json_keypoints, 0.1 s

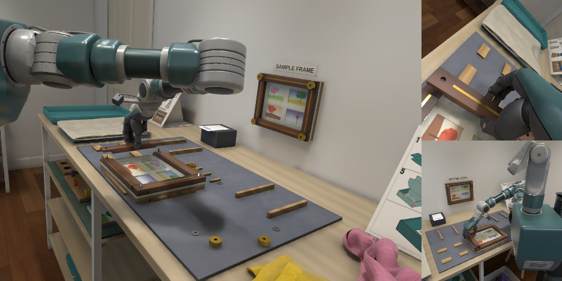R 346 -272 879, 4 -2 -100, 81 59 2, 25, tips 14 28 124, 23 68 125, 6 68 125, -10 43 56, -21 39 53. Base. Camera -624 -460 1188, 96 -6 -27, -3 -99 10
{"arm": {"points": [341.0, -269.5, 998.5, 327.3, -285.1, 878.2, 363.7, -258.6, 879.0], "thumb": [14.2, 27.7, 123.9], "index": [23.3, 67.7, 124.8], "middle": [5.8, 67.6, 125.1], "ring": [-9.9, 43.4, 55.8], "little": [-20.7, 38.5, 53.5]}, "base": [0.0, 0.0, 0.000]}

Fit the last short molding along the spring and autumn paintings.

{"arm": {"points": [337.6, -271.4, 991.2, 330.9, -283.9, 871.1, 354.8, -266.2, 871.6], "thumb": [15.3, 43.4, 119.2], "index": [22.7, 61.1, 123.2], "middle": [6.3, 60.5, 123.0], "ring": [-10.0, 43.7, 55.4], "little": [-20.2, 38.4, 53.6]}, "base": [-0.1, -0.1, 0.000]}
